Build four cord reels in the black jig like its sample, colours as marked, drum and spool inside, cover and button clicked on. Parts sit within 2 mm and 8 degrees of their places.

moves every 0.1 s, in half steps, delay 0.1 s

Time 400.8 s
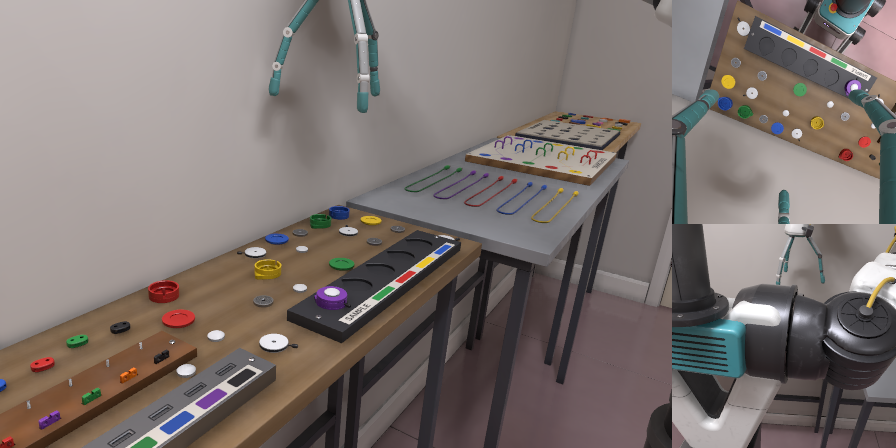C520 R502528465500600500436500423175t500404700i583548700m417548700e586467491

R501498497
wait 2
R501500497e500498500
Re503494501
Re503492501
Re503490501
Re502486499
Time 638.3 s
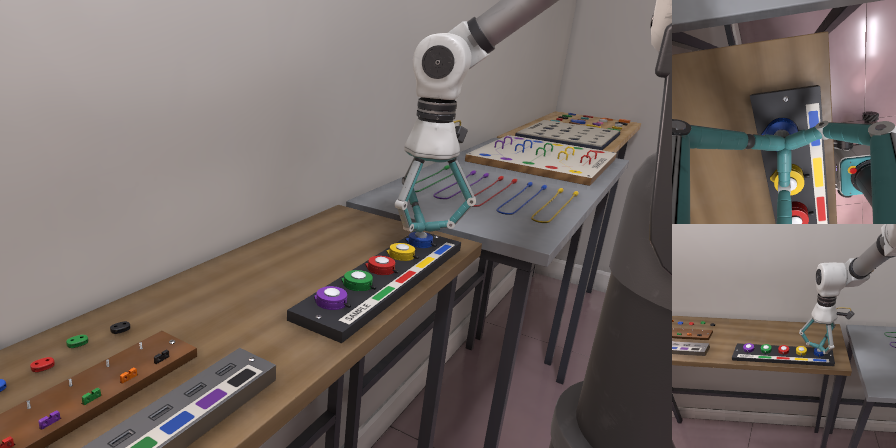C520 R540587470500600500531500405000t500495669i506503668m494504668e605455453

R499518498
R499520498
R501520497m503497498e482506505
R502526496t500506498i492495496m508494496
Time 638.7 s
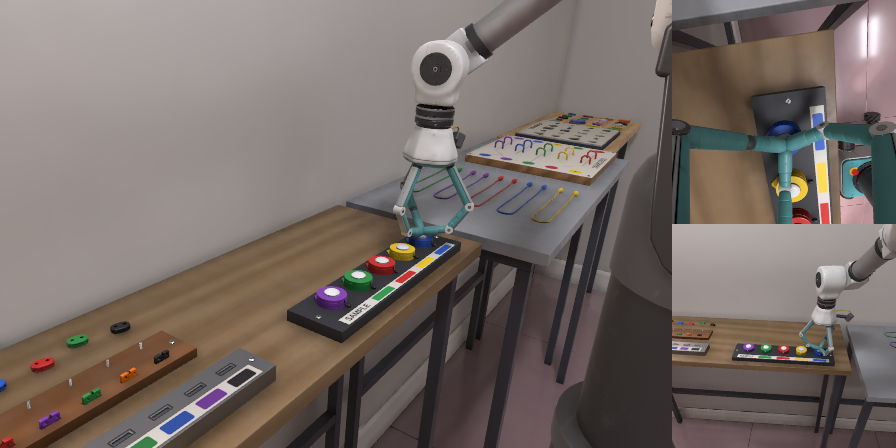C520 R540590470500600500531500405000t500497666i506504667m495505667e604456453

R502532496500500500500t500514491i482489488m518488488
R502534496t500521485i474483480m526483480
Rt500521485i474483480m527482480
R506530494t500520487i474483482m526483482
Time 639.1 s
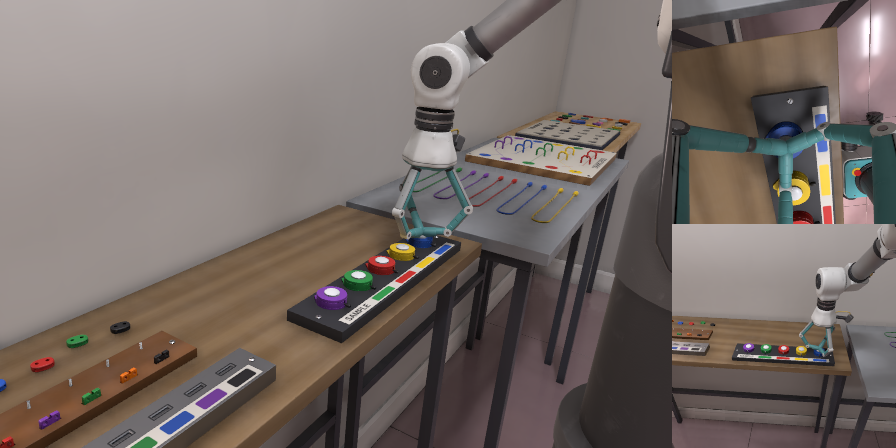C520 R539591471499600500531501405000t500499662i505505663m495505663e602456454

Ri474483483
hold
hold
R505516492t500516490i477485486m523485486
R505502492t500502498i491493496m509493496
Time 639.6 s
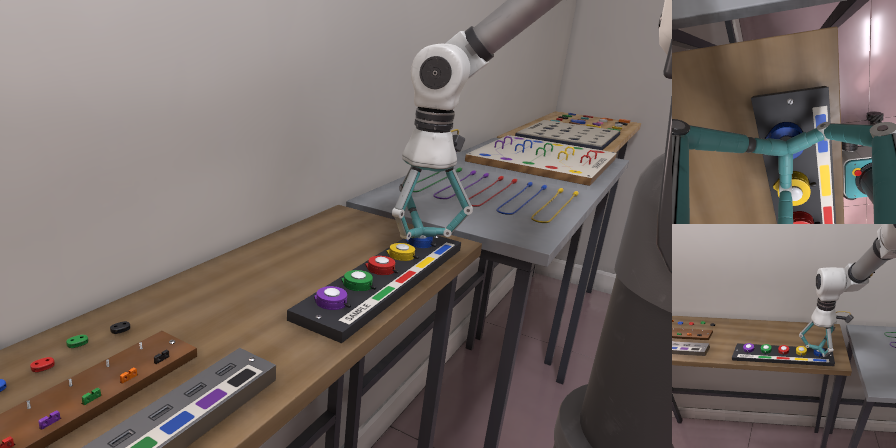C520 R539591471499600500531501405000t500499662i505505663m495505663e602457454

R506488494t500486504i507503503m492503503
R504474495t500481505i514507504m486507504
R502456496
R501442494t500492502
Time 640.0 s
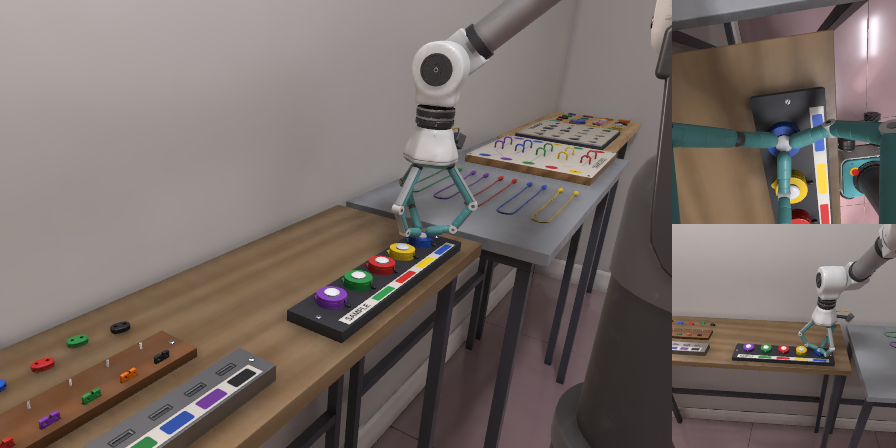C520 R540589471500600500531500405021t500482667i514508666m486508667e603456454

R503432493
R505430490
R512430485
R522438479t500501500
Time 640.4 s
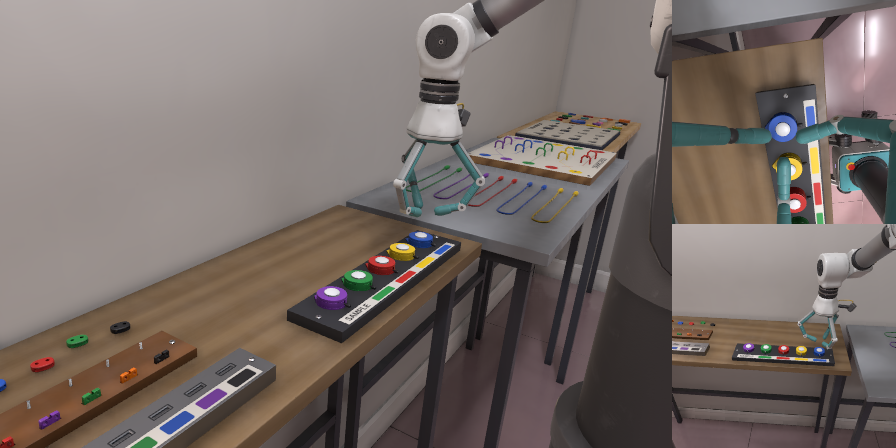C520 R540579470500600500531500405030t500478668i518510667m482510667e609452452

R529456474
R532476472
R524490478
R512496485
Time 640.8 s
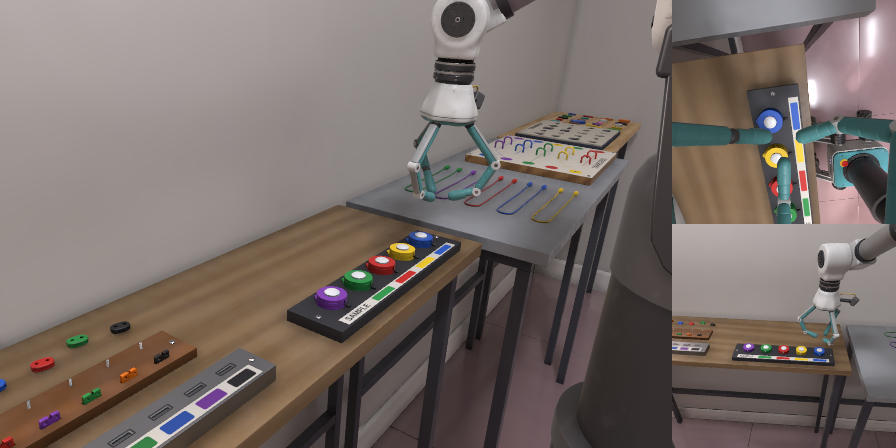C520 R545572466500600500531500405029t500479668i518510667m482510667e616450449

hold
hold
hold
hold
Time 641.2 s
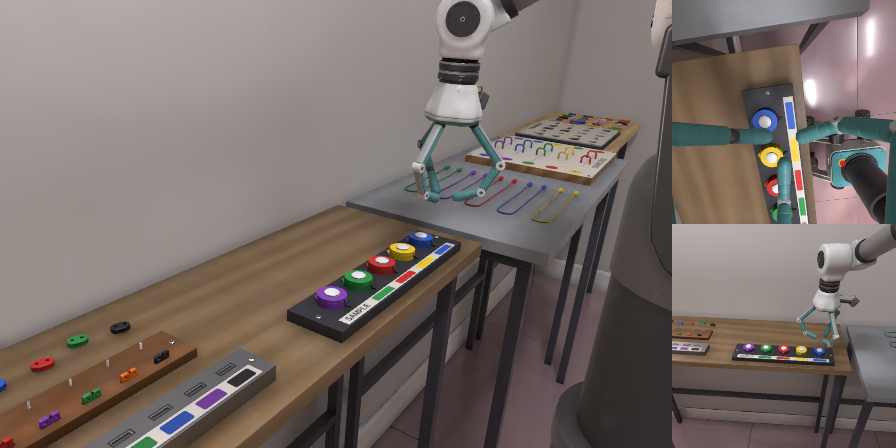C520 R546572465500600500531500405029t500479668i518510667m482510667e618449449

hold
hold
hold
hold
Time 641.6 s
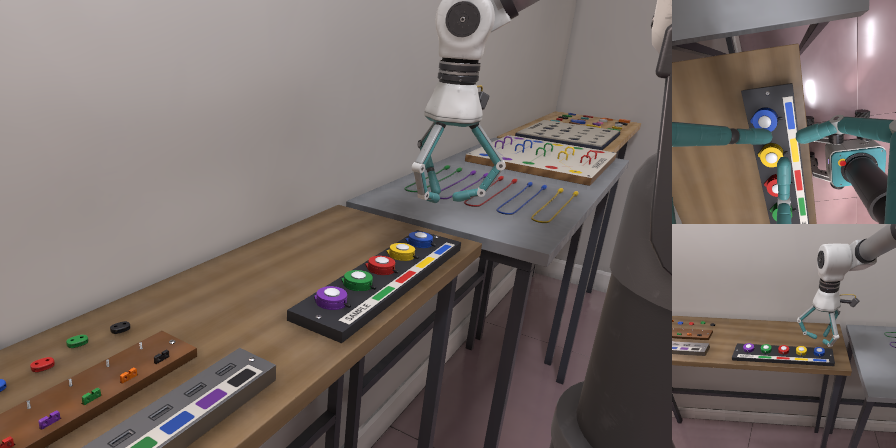C520 R546572465500600500531500405029t500479668i518510667m482510667e618449449

done
